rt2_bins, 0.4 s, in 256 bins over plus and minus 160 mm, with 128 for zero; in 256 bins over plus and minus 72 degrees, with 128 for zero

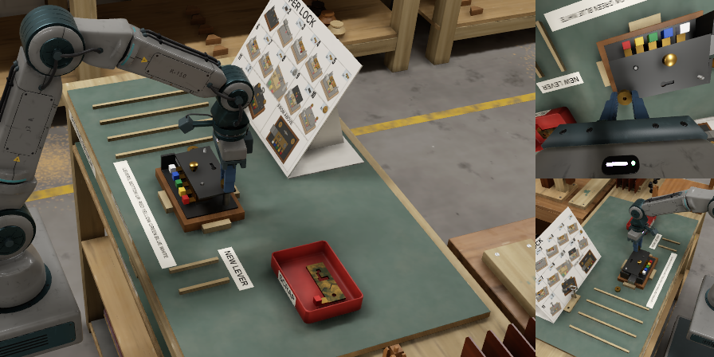R 512 -32 980, -1 0 -100, 21 98 0, 24. Base. Camera -87 -1337 2104, 37 70 -61, 90 -43 6

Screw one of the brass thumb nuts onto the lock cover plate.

0 127 127 128 128 128 45 222 128 128 128
